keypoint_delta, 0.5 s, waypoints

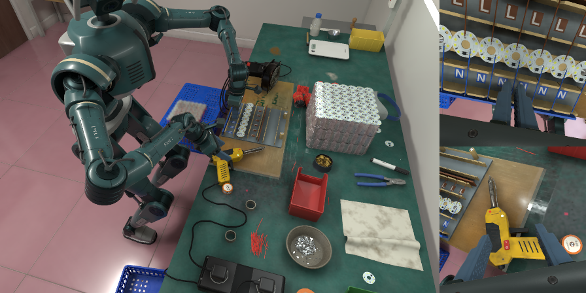R 23 767 693, 60 78 20, 31 1 -95, 62. L 75 834 958, 0 100 0, -26 0 -96, 6. Base. Camera 868, 1 73 68, 100 -1 0

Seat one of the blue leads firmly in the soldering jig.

R500500500500500500500500500 L500506500501500504499500496
